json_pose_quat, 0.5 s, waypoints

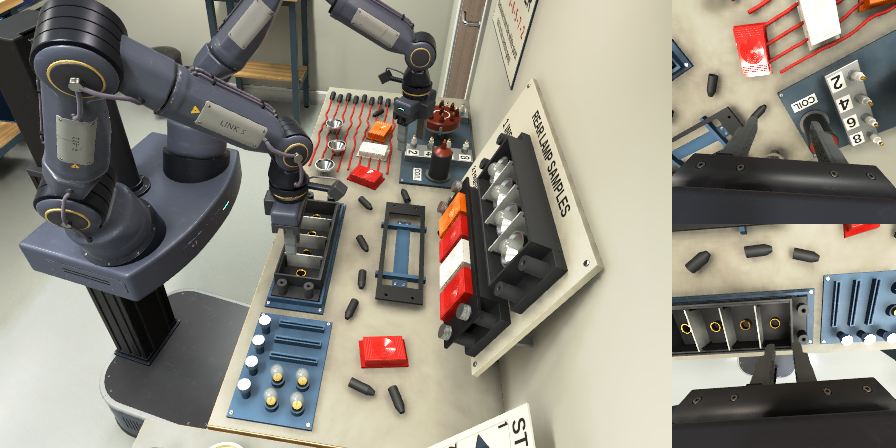R 409 -79 130, 0 0 -100, 19 -98 0, 22. L 551 358 133, 4 -2 -100, 40 91 0, 68. Base. Camera 681 -679 773, -22 71 -67, 95 31 2
{"right": {"position": [0.409, -0.079, 0.130], "rotation": [0.000, -0.995, -0.097, 0.000], "gripper": 0.022}, "left": {"position": [0.551, 0.358, 0.133], "rotation": [0.022, 0.207, 0.978, -0.004], "gripper": 0.068}, "base": [0.000, 0.000, 0.000]}

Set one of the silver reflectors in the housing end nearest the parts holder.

{"right": {"position": [0.406, -0.216, 0.148], "rotation": [0.001, -0.991, -0.133, 0.001], "gripper": 0.037}, "left": {"position": [0.671, 0.298, 0.107], "rotation": [0.050, 0.245, 0.968, -0.011]}}
